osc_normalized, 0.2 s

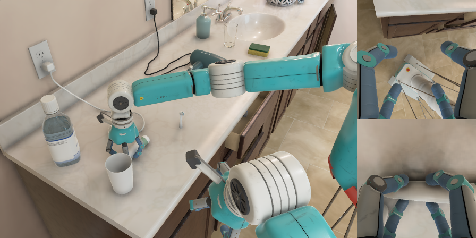R 605 -429 21, 5 6 -100, -100 -2 -5, 39, tips 0 -24 124, 25 0 123, 0 29 123, -26 0 123. L 429 -69 232, 2 -51 -86, -8 -86 50, 78, tips 0 50 123, 42 0 123, 0 -42 123, -42 0 123. Camera 563 228 691, -14 -76 -63, -98 19 -1

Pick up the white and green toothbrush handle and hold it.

[0.000, 0.001, 0.003, 0.000, 0.000, 0.000, 0.95, 0.000, 0.113, -0.058, -0.140, 0.000, -0.079, 0.000, -0.169, -0.087, 0.143, 0.000, -0.078, 0.024, -0.066, 0.028, -0.219, -0.018, -0.024, -0.06, 0.000, -0.029, 0.000, -0.014, 0.000, 0.000, 0.000, 0.014, 0.000, 0.014, 0.000, 0.000]
